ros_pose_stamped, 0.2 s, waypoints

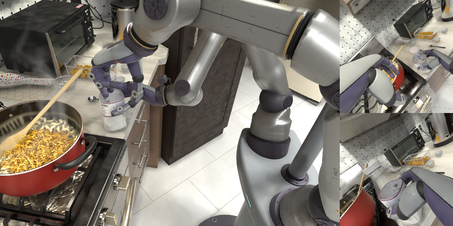R 591 -101 89, 82 45 -35, 48 -88 1, 61, tips 17 13 137, 26 91 138, 5 91 138, -15 90 134. L 527 52 245, 0 1 -100, -91 42 1, 56, tips 17 -15 137, 26 -87 138, 5 -87 138, -11 -31 88. Camera 432 522 579, -3 -77 -64, -100 0 6
right_pose: {position: {x: 0.5910, y: -0.1013, z: 0.0886}, orientation: {x: -0.796, y: -0.206, z: -0.552, w: 0.140}}
right_gripper: {position: 0.0608}
right_thumb: {thumb_x: 0.0166, thumb_y: 0.0133, thumb_z: 0.1369}
right_index: {index_x: 0.0261, index_y: 0.0907, index_z: 0.1377}
right_middle: {middle_x: 0.0055, middle_y: 0.0906, middle_z: 0.1382}
right_ring: {ring_x: -0.0153, ring_y: 0.0902, ring_z: 0.1338}
left_pose: {position: {x: 0.5272, y: 0.0516, z: 0.2446}, orientation: {x: -0.540, y: 0.842, z: 0.005, w: 0.002}}
left_gripper: {position: 0.0563}
left_thumb: {thumb_x: 0.0166, thumb_y: -0.0147, thumb_z: 0.1372}
left_index: {index_x: 0.0258, index_y: -0.0875, index_z: 0.1383}
left_middle: {middle_x: 0.0055, middle_y: -0.0874, middle_z: 0.1382}
left_ring: {ring_x: -0.0109, ring_y: -0.0307, ring_z: 0.0881}

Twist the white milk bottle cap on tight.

right_pose: {position: {x: 0.5912, y: -0.1014, z: 0.0886}, orientation: {x: -0.796, y: -0.206, z: -0.552, w: 0.140}}
right_gripper: {position: 0.0458}
right_thumb: {thumb_x: 0.0177, thumb_y: 0.0253, thumb_z: 0.1359}
right_index: {index_x: 0.0271, index_y: 0.0847, index_z: 0.1378}
right_middle: {middle_x: 0.0045, middle_y: 0.0867, middle_z: 0.1374}
right_ring: {ring_x: -0.0163, ring_y: 0.0879, ring_z: 0.1335}
left_pose: {position: {x: 0.5167, y: 0.0791, z: 0.2476}, orientation: {x: -0.537, y: 0.844, z: 0.004, w: -0.001}}
left_gripper: {position: 0.0569}
left_thumb: {thumb_x: 0.0172, thumb_y: -0.0140, thumb_z: 0.1372}
left_index: {index_x: 0.0258, index_y: -0.0877, index_z: 0.1383}
left_ring: {ring_x: -0.0109, ring_y: -0.0306, ring_z: 0.0873}
